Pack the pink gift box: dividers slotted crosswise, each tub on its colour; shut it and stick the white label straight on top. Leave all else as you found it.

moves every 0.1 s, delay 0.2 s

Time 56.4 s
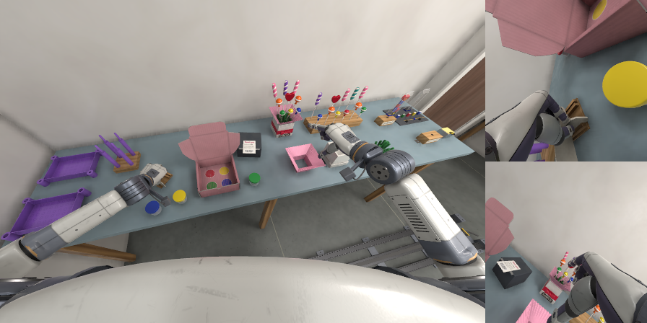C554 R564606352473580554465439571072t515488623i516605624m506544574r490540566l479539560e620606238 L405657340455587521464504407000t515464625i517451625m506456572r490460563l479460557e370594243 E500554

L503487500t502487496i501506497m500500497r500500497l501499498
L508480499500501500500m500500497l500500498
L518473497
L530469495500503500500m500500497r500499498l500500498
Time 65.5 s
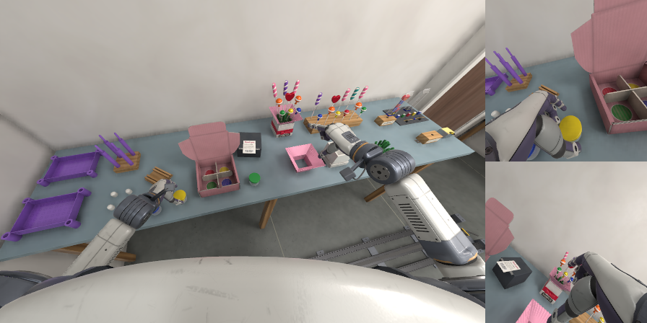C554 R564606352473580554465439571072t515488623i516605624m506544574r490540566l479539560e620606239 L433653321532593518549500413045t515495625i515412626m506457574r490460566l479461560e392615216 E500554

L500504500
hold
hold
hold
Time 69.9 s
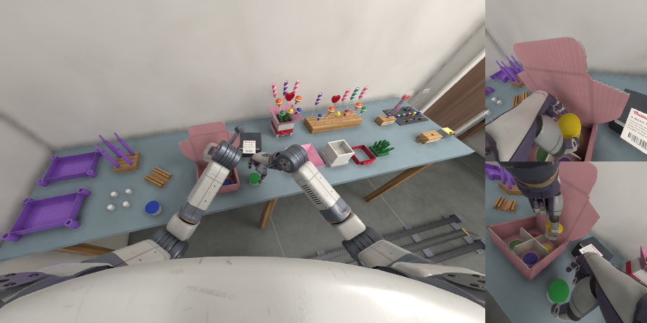C554 R512648343482598489450500587046t515505624i515589625m506544574r490540566l479540559e585625268 L476639359520593532585500448031t515486624i515426625m507455562r490457556l478458551e445631268 E500554

R500514501 L500521501
R501516500 L500527501e495502493
R501516500501501500500 L500530500e488501496
R500513500 L500527500e483499501
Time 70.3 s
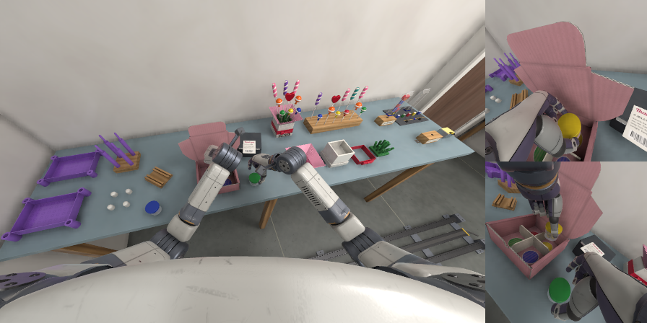C554 R512651344482598489450501587046t515505624i515589625m506544574r490540566l479540559e585626268 L476643359519593532586500448031t515486624i515426625m507455562r490457556l478458551e445631267 E500554

R499509500 L499521501e482498504
L499514501e485497506
R500502500 L500508500e489498505
Le493499503
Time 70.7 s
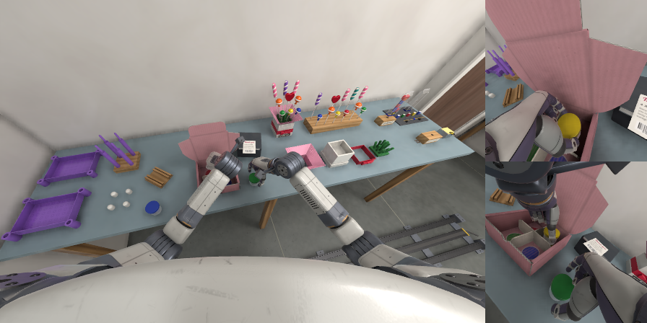C554 R512656344482598490451500587046t515505624i515589625m506544574r490540566l479540559e585626265 L476654359519593532586500448031t515486624i515426625m507455562r490457556l478458551e439631267 E500554

hold
hold
L500500500
hold
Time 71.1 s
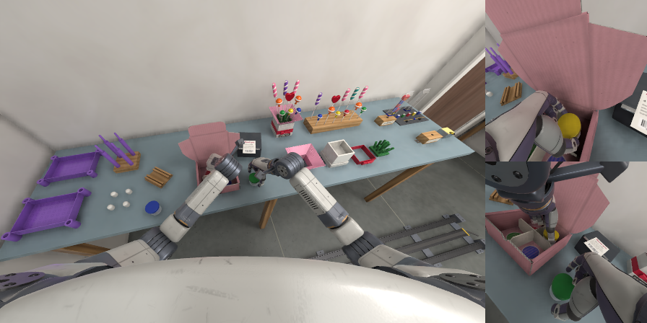C554 R512657344482598490451500587046t515505624i515589625m506544574r490540566l479540559e585627265 L476656359519593532586500448031t515486624i515426625m507455562r490457556l478458551e436630268 E500554

Rt500506500i500494500 Lt500494499i501506499
Lt500501500i500501500
Ri500494500 Lt500502500i500498500
Rt500504500i500494500 Lt500504500i500496500
Rt500504500i500494500 Lt500504500i500492500m500501503r500501502l500501501
Ri500495500 Li500493500m500501506r500504504l501503503
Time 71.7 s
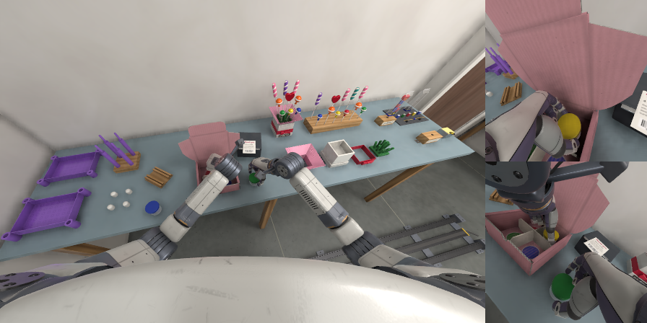C554 R512657344482598490451500587038t515511624i515583625m506544574r490540566l479540559e585627265 L476656359519593532586500448033t515488624i515425625m507455562r490457556l478458551e437630268 E500554

Rt500504500i500495500 Lt501500500r500501505l500501504
Rt500500501i500499500 Lt500498500i500499500m500500506r500501503l500501503
Rt500504500i500495500m500500499r500500499 Lm500500506r500499505l501501506
Rt501509499i501491499m500500497r500500497l500500498 Lm500501505
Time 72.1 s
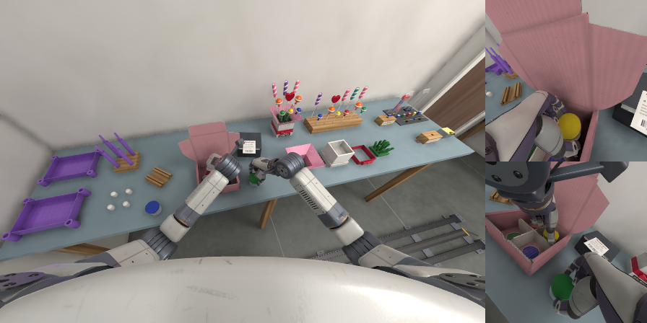C554 R512657344482598490451500587032t515514624i515578625m506544574r490540566l479540559e585627265 L476656359519593532586500448040t515492624i515417625m507456567r490460559l478460553e437630268 E500554

Rt501512499i501489499l501500497
Rm500500497r500500497 Lr500500502
Rt500513498i501488498m500500497r500500497l501501498 L500498500m500500501
Ri501488498m500500497l501500498 L500495500r500501501
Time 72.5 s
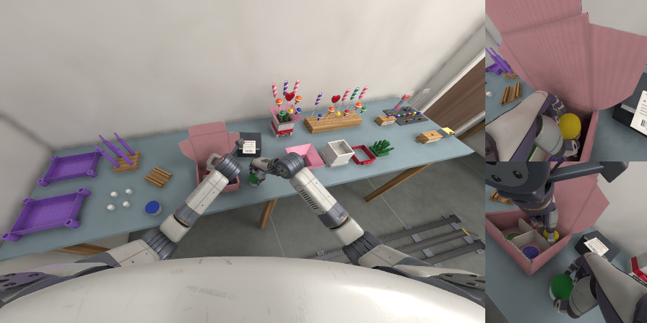C554 R512657344482598490451500587030t515515624i515576625m506544572r490540564l479540557e585627265 L476656359519593532586500448037t515489624i515417625m507457573r490459564l479461559e437630268 E500554

R500498500m500500497r500500497l500500498 L499489500r500501501
R500494500 L498482498
R498485500500498500500m500500497r500501497l500500498 L495474493500502500500
R495475500500497500500 L490468485499505501500
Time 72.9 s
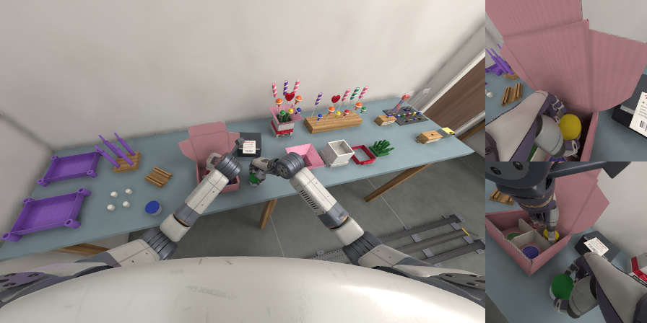C554 R512657344482598490451500587029t515516624i515576625m506544568r490540561l479540555e585627265 L476654359519593532586500448037t515489624i515417625m506457574r490459566l479461559e437630268 E500554

R488465499500495500500m500500497r500501498l500501498 L481464477498509501500e474498495
R479458498500492500500 L473462469497513502500e463497491
R468457497500489500500m500501498r500501498 L465460465496517503500e453494489
R458462495499487499500 L460460464495521504500
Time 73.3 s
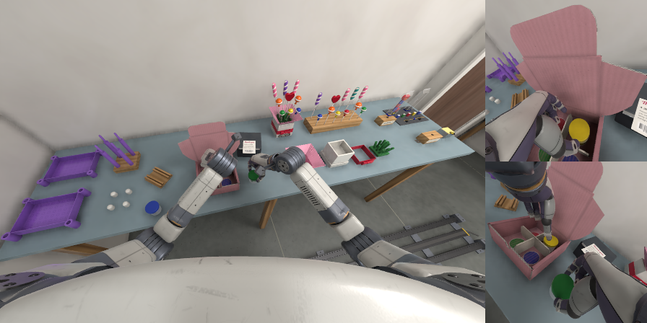C554 R510648344482598489448500585029t515516624i515576625m506544565r490541558l479540553e584625269 L472643354520593530583500444037t515489624i515417625m506457574r490460566l479461559e432630268 E500554

R449470494499486499500t501512498m500501498l500501499 L456460469495525505500
R443480494500485500500r499501499e467488534 L454461475495528506500
R439490493500485501500e475482537 L455463481496530507500
R439501493500485500500e477480534 L457467488496530508500
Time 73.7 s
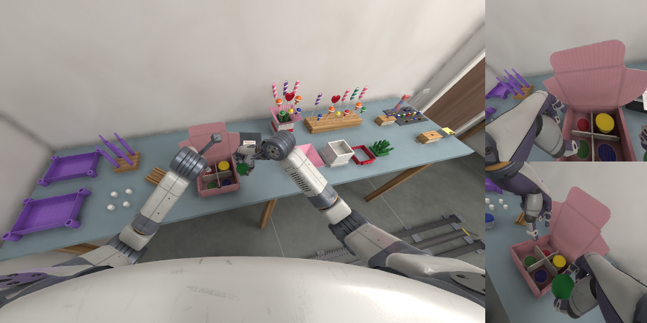C554 R496634342485598486435501576030t515516624i515576625m506545563r490542556l478541552e575622282 L458628341522596519565500424037t515489624i515417625m506457574r490460566l479461559e414627263 E500554

R444509493500486500500e473485525 L461471494497531508500
R453515495500487501500 L463475500497531508500
R464517496500489501500 L467479505498531508500
R476516497500492501500 L470483509499531508500
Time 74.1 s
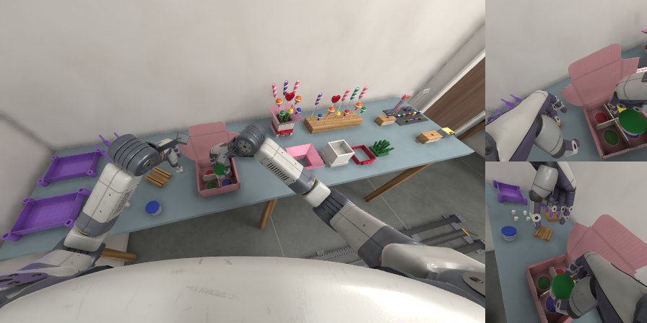C554 R474633339488598483421501562030t515516624i515576625m506545562r490543556l478542551e565616294 L442615335517598506531501405037t515489624i515417625m506457574r490460566l479461559e393616260 E500554

R488511499500495500500 L474487513500531508500
R496506500 L477490516501531508500
L481493520502530508500
L483497522503531508500
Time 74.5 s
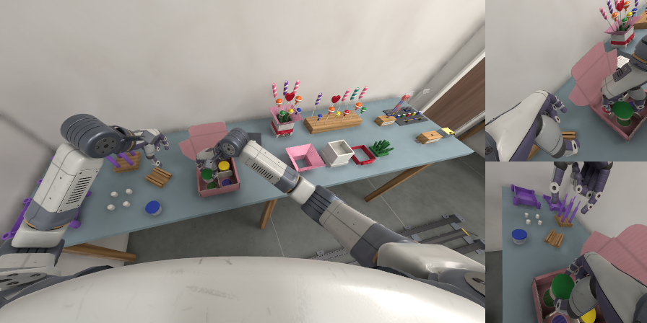C554 R463639337490598482415501552030t515516624i515576625m506545562r490543556l478542551e558615295 L429608337507600499491500400037t515489624i515417625m506457574r490460566l479461559e380604258 E500554

L486501525504531508500
L490505527505531507500
L494509530506531506500
L498512531506531506500
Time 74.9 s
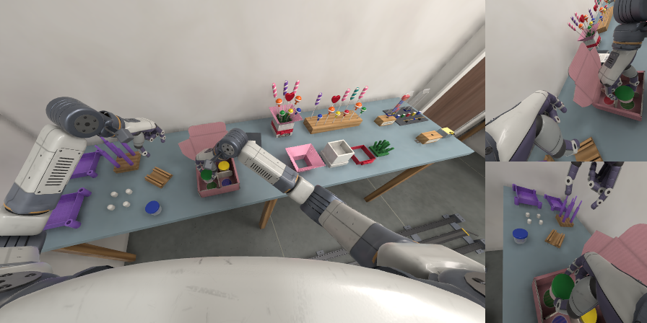C554 R463639337490598482414501551030t515516624i515576625m506545562r490543556l478542551e557615295 L422606345497600501452500412037t515489624i515417625m506457574r490460566l479461559e375597262 E500554

L502516533507531506500
L506520536508530505500
L512526538508530504500
L517530539508530504500
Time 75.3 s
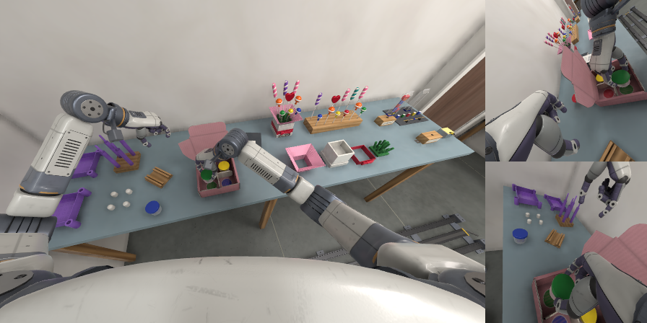C554 R463639337490598482414501551030t515516624i515576625m506545562r490543556l478542551e557615295 L420611358491599511421500438037t515489624i515417625m506457574r490460566l479461559e378596270 E500554

L523535539508530503500
L529539539509529502500
Rt502511499r500501500 L535543536508527501500
L539545534508524501500
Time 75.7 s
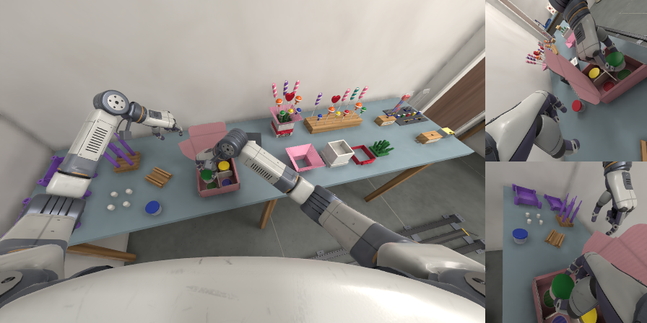C554 R463639337490598482414501552030t515516624i515576625m506545562r490543556l478542551e557615295 L426621373494597524404500473037t515489624i515417625m506457574r490460566l479461559e388598283 E500554

L539543529506520501500
L537540523505516500500
L531532516504512500500
L522523510503507500500
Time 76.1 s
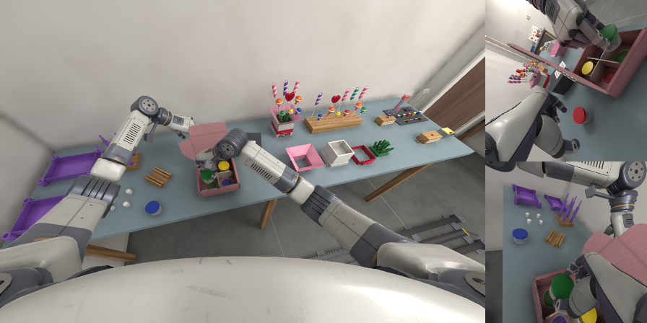C554 R463639337490598482414501552030t516515624i515576625m506545562r490543556l478542551e557615295 L440638386502594533400501505037t515489624i515417625m506457574r490460566l479461559e403600296 E500554

L513512506502504500500
hold
L501501501
hold
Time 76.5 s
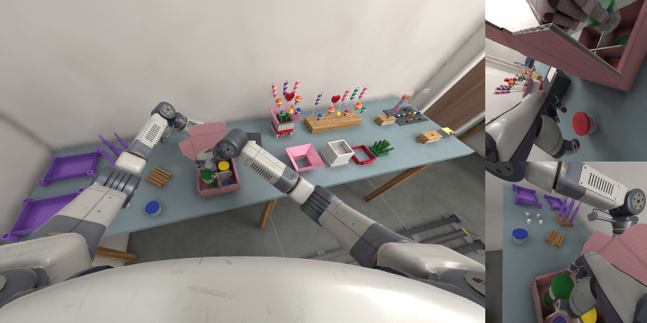C554 R463639337490598482414501551030t516515624i515576625m506545562r490543556l478542551e557615295 L450648391507593536402500517037t515489624i515417625m506457574r490460566l479461559e414599302 E500554

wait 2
R500503499t500512498 L500502499t500505500i500495500
R499507499 L500505499
R499515499 L500511499
R499521499 L500515499
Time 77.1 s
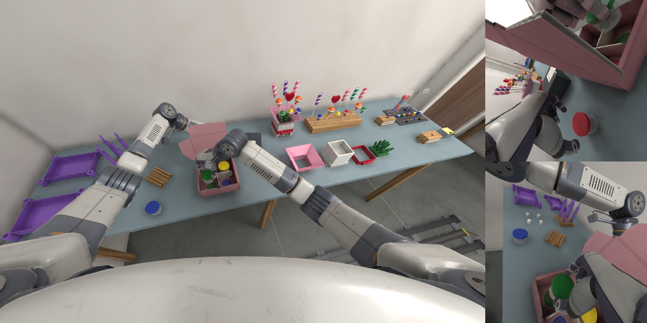C554 R463640337490598482414501551030t516515624i515576625m506545562r490543556l478542551e557615295 L450648392507593537402500518040t515491624i514415625m506457574r490460566l479461559e414599302 E500554

R499527499 L500517499
R499530499 L500516499
R499527499501500501500 L500513499
R500522499 L500509499
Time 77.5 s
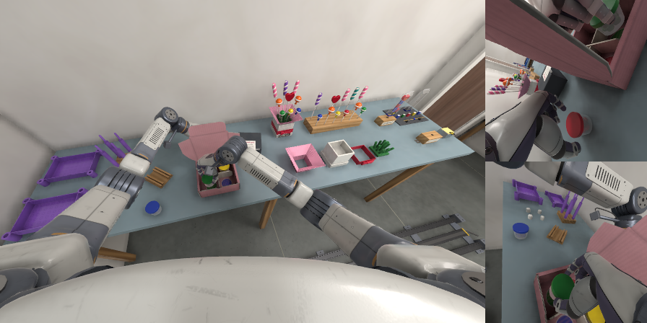C554 R462648337490598482414501551030t515515624i515576625m506545562r490543556l478542551e557617293 L451654391507593537402500518044t515494624i514412625m506457574r490460566l479461559e415600302 E500554

R501514500
R500508500
R500503500 L500500500
hold
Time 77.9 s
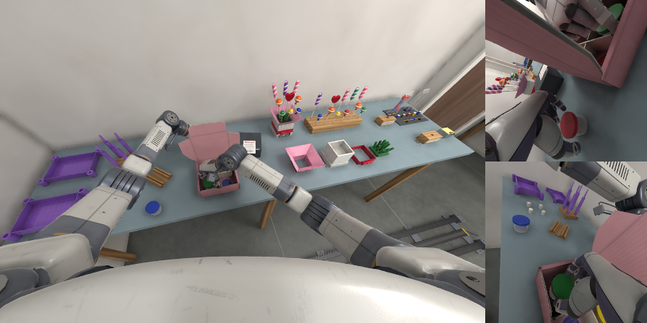C554 R462655337489598482414500551030t515515624i515576625m506545562r490543556l478542551e557619290 L450657391507593537402500518044t515494624i515412625m506457574r490460566l479461559e416601302 E500554

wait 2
Rt500506499i501494499 Lt500494500i500505500
Rt499500500i500499500
Rt500498500i500502500 Li500505500
Rt500496500i500504500 Lt500496500i500505500
Rt501495500i500506500m500499503r500499502l500499501 Li500505500
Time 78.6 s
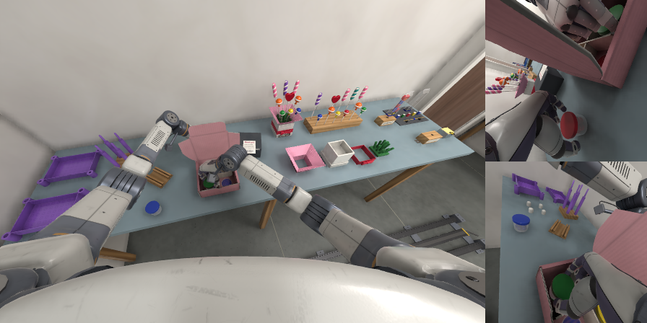C554 R462656337489598482414500551031t515515624i515576625m506545562r490543556l478542551e557619290 L450657391507593537402500518039t515490624i515416625m506457574r490460566l479461559e416601302 E500554

Rt500496500i500505500m500499506r500500504l500500503 Lt500497500i500505500
Rt500499500r500499504l500499504 Lt500497500i500505500
Rm500500506r500497504l501497504 Lt501496500i501505500
Rm500500506r500497504l501498505 Lt501498500i501503500
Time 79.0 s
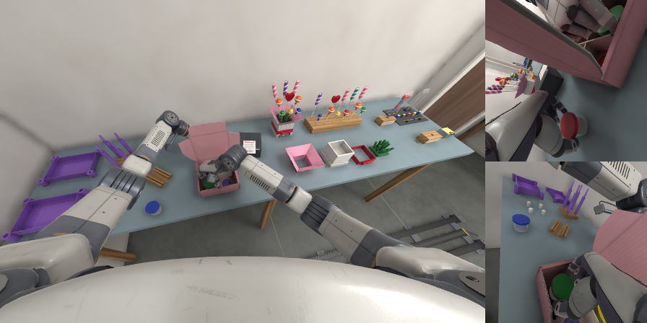C554 R462656337489598482414500551038t515510624i515582625m506544565r490543558l478541552e557619290 L450657391507593537402500518033t514487624i515421625m506457574r490460566l479461559e416601302 E500554

Rm500500505r500499504 Lt501493499i501506499m500500498r500500498l500499499
Rr500500504 Lt501489499i501510499m500500497r500500497l500500497
Rm500500502r500500502l501500502 Li501511499m500500497l501500497
R500498500r500500502 L499498500t500488499i501512499m500500497r500500497l501500497
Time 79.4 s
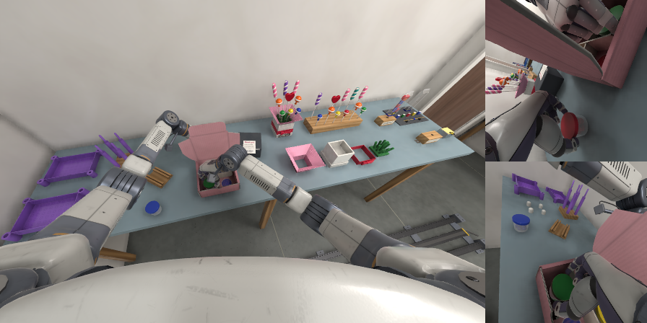C554 R462656337489598482414500551038t515510624i515583625m506544573r490540563l478539558e557619290 L450657391507593537402500518031t515486624i515423625m507457574r490460566l479461559e416601302 E500554

R500495500 L498495500t500488498i501512498m500500497r500500497l501499497
R500489500 L492490499500499500500m500500497
R501483500500501500500 L483484497500498500500m500500497r500500497l500500498
R507477500501502501500 L470479493500496500500m500500497l500500498
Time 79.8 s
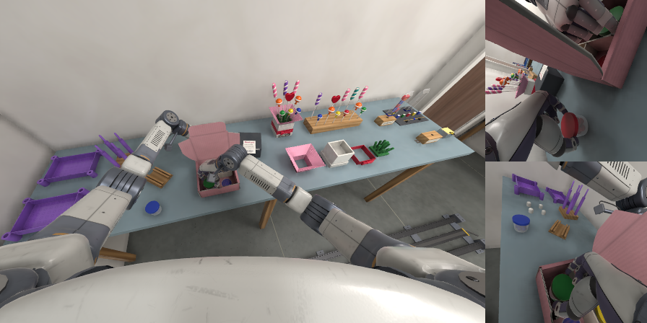C554 R462655337489598482414500551038t515510624i515583625m506544574r490540566l479539560e557619290 L450656391507593537402500518029t515485624i515424626m507457570r490460562l479461555e416601302 E500554

R516473501503504502500 L458474489500494500500m500500497r500499497l500500498
R529472501504507503500 L450473483500491500500
R542473501506509503500 L447472478500488500500m500500497l500499499
R553476501507510504500 L449474470500485500500t501487499m500499498r499499499l500499499
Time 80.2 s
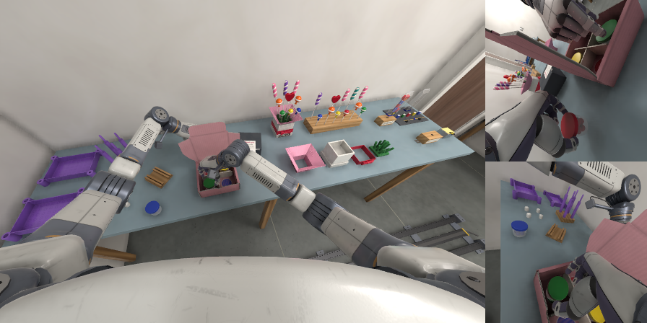C554 R465647337487598484416498554038t515510624i515583625m506544574r490540566l479539560e560619290 L440649389505593537401500513029t515485624i515424625m507456566r491460559l479460553e408601297 E500554

R560479502508510504500 L453474463500483500500
R563482502507510504500 L462477456499480500500
R565483503507510503500 L473478451499477500500m500499499r500499499l500499499
R565484503507510503500 L488482447500475500500
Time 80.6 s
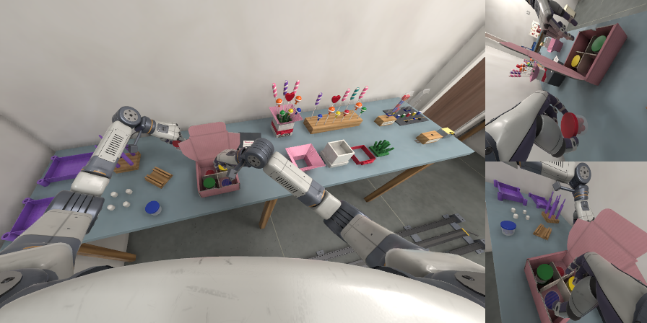C554 R483638338481598495423488563038t515510624i515583625m506544574r490540566l479539560e577620284 L421639378498593538400500495030t515485624i515424625m507456564r490458557l479459552e391602282 E500554

R566485503507509503500 L504485446500473500500
R566486502507509503500 L522491449500472500500
R566487503507509502500 L538496456500471500500e499511465
R566489503507510502500 L550502467500472500500e518527484
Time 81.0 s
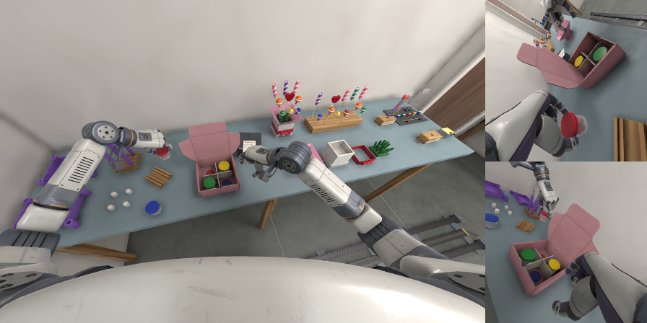C554 R507632340477597507433478571038t515510624i515583625m506544574r490540566l479539560e597617273 L414632359486593535407500463030t515485624i515424625m507455563r490458556l478458551e378601259 E500554

R565490504508510502500 L558505479500474499500e536540503
R565491503508510502500 L561509493500477499500e550544519
R565492503509511501500 L562512506500479500500e559543529
R562494502509511501500 L558514516500483500500e561535534
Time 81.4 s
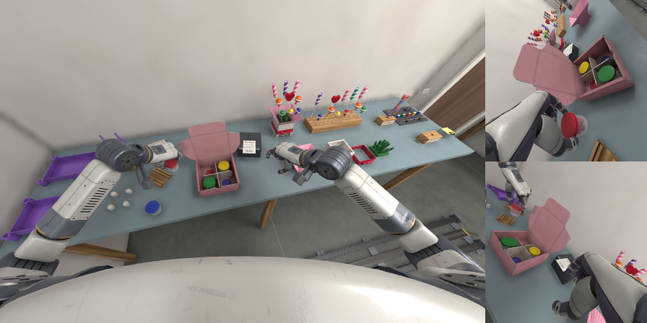C554 R532626342475595520443469576038t515510624i515583625m506544574r490540566l479539560e616608258 L430631345475593528426500433030t515485624i515424625m507455563r490458556l478458551e382609251 E500554

R555498502509511500500 L550513522500487500500e556525532
R543500502507509500500 L537511522500491500500e544515526
R530502501506507500500 L525509518500494501500e530508519
R517502501504505500500 L513506512
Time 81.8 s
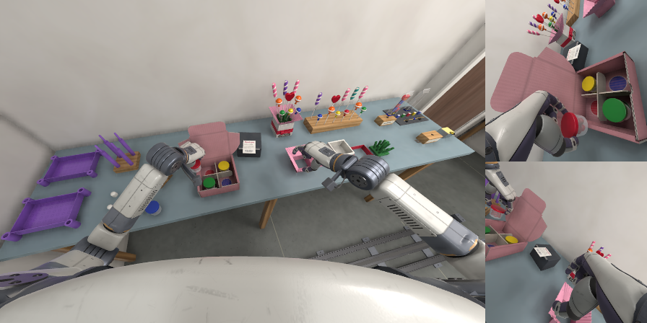C554 R555624343477591534455459579038t515510624i515583625m506544574r490540566l479539560e628596243 L452636349470593521443500418030t515485624i515424625m507455563r490458556l478458551e403622262 E500554

L506503505500499500500
hold
hold
hold
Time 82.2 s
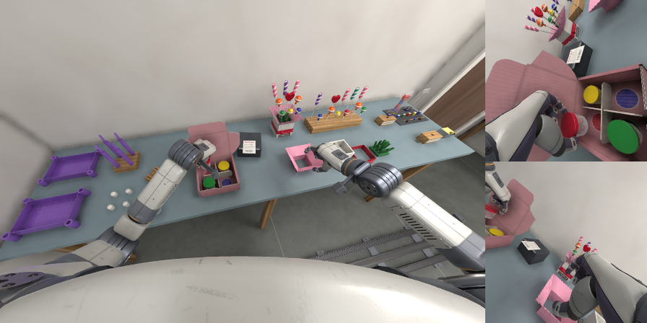C554 R564624344480589541461454580038t515510624i515583625m506544574r490540566l479539560e629594236 L459638354468593519448500415030t515485624i515424625m507455563r490458556l478458551e412625267 E500554

Rt500505500i500495500 L500503501
Rm500500499r500500499l500500499 L501507501
Rm500499500r500500501l500500499 L502515501
Rt500504500i500497500m500500499r500500499 L503521501
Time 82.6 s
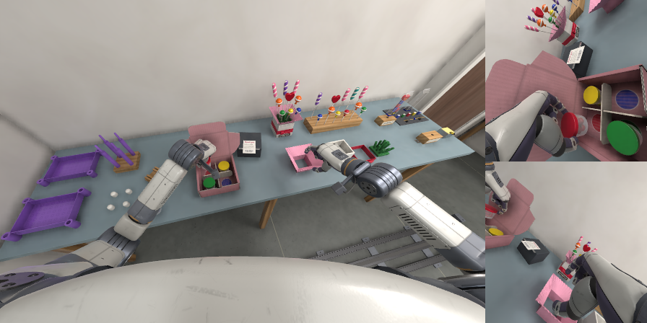C554 R564624344480589541461455580035t515512624i515581625m506544574r490540566l479539560e629594236 L459639354468593519448500414030t515485624i515424625m507455563r490458556l478458551e412625267 E500554

Rt500499500i500499500m500500501r500500501l500500501 L502527501
Rt500503500i500495500m500500499r500500499l501500500 L502530501
Rt500499500i500501500m500500501r500500501l500500501 L501528500
L500522500
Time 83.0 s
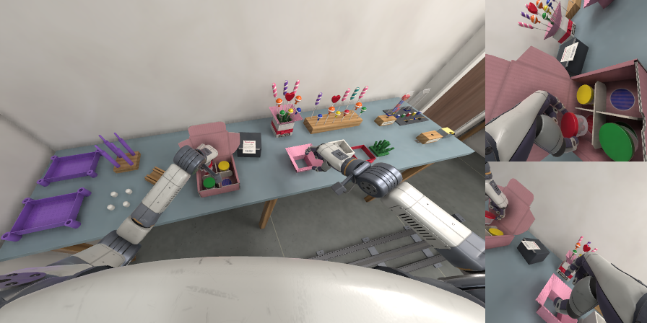C554 R564624344480589541461455580030t515515624i515577625m506544574r490540566l479539560e629594236 L460647354468593519448500415030t515485624i515424625m507455563r490458556l478458551e413626265 E500554

L500514500
L500508500
L500503500
hold
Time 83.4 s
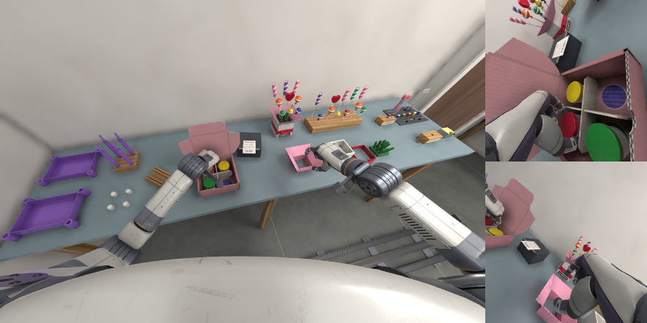C554 R564624344480589541461455580031t515515624i515578625m506543575r490540567l478539560e629594236 L460655355468593519448500415030t515485624i515424625m507455563r490458556l478458551e413627262 E500554

hold
Lt502491499i501509499
Lt500497500i500503500
Lt500501500i500499500
Lt499503500i500497500
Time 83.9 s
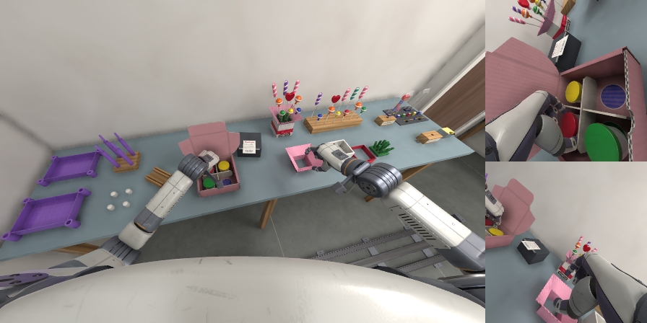C554 R564624344480589541461455580031t515515624i515578625m506543575r490540567l478539560e629594236 L460656355468593519448500415030t515485624i515424625m507455563r490458556l478458551e413627261 E500554

Lt499505500i500495500
Lt500505500i500494500m500501505r500500503l500502504
Lt500503500i500494500m500502507r500501504l500501503
Lt501500500i500498500m500501508r500500505l501502506
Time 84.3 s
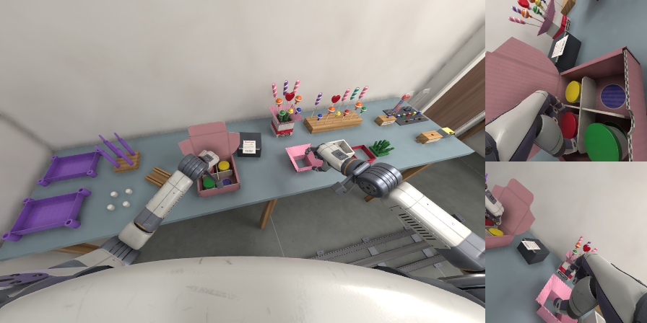C554 R564624344480589541461455580031t515515624i515578625m506543575r490540567l478539560e629594236 L460656355468593519448500415035t515488625i515421625m507455563r490458556l478458551e413627261 E500554

Lt500499500m500500506r500500504
L500497500m500500505r500500504l500500503
L500492500r500500502l500500502
L499485500r500500502l500500502
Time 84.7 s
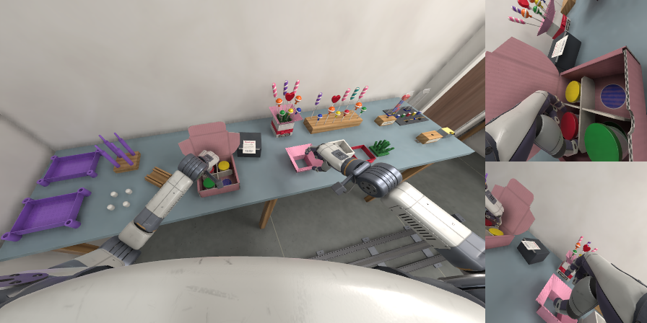C554 R564624344480589541461455580031t515515624i515578625m506543575r490540567l478539560e629594236 L460656354468593519448500415039t515490625i515416626m507456571r490458561l479461556e413627261 E500554

L497480498499499499500
L490476492498496496500r500501501
L481475485497493493500r500501501l500500501
L469479475495490490500
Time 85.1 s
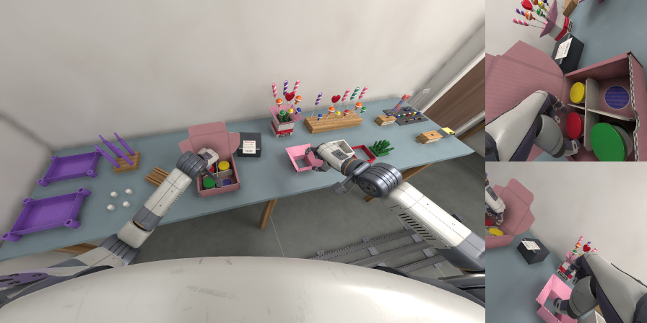C554 R564624344480589541461455580031t515515624i515578625m506543575r490540567l478539560e629594236 L459651354468593519448500414038t515490625i515416626m507457574r490458564l478461559e413627263 E500554

L459484468494488488500r500501501
L452491461493486487500
L448495458494486486500
L446499456495486486500
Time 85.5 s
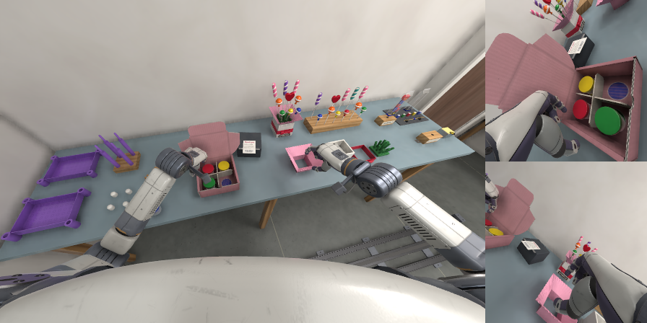C554 R564624344480589541461455580031t515515624i515578625m506543575r490540567l478539560e629594236 L450643346478597511459501409038t515490625i515416626m507457574r490459565l478461560e406625256 E500554

L446502455496487486500e474482433
L446505455496487486500e482480430
L447508456496486485500e491479431
L452510461497486486500e499481439
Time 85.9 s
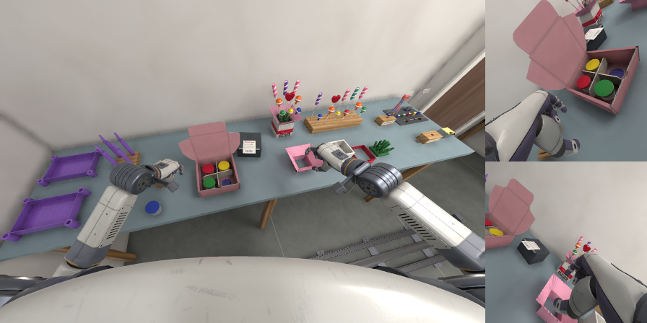C554 R564624344480589541461454580031t515515624i515578625m506543575r490540567l478539560e629594236 L430642329496600502476501403038t515490625i515416626m507457574r490460566l478461560e394620233 E500554

R500500500 L459511467498487487500
L471510477499491491500
L481508485499493493500
L491505493
